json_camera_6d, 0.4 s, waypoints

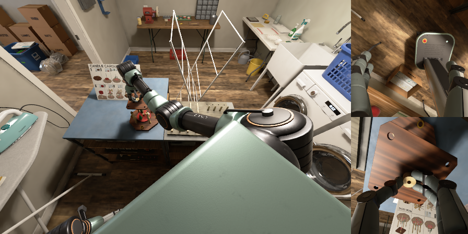R -249 -118 767, -8 46 89, -90 36 -26, 13, tips 0 -18 145, 12 11 146, -12 12 146. L -309 460 500, -4 59 81, 81 -46 37, 126, tips 0 75 145, 12 -74 147, -12 -74 147. Base. Camera 1597, 0 -57 -82
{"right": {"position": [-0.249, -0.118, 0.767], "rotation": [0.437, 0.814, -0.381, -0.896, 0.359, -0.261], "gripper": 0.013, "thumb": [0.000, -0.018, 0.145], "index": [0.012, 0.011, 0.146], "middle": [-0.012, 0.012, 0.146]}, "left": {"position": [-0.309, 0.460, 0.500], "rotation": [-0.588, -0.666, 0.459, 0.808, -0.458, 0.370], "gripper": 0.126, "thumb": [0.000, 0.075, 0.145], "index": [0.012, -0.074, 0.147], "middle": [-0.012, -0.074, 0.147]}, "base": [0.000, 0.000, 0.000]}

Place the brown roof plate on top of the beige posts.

{"right": {"position": [-0.249, -0.113, 0.772], "rotation": [0.438, 0.814, -0.382, -0.896, 0.359, -0.261], "gripper": 0.000, "thumb": [0.000, -0.005, 0.140], "index": [0.012, 0.002, 0.143], "middle": [-0.012, 0.000, 0.141]}, "left": {"position": [-0.309, 0.460, 0.500], "rotation": [-0.588, -0.666, 0.459, 0.808, -0.458, 0.370], "gripper": 0.126, "thumb": [0.000, 0.075, 0.145], "index": [0.012, -0.074, 0.147], "middle": [-0.012, -0.074, 0.147]}, "base": [0.000, 0.000, 0.000]}
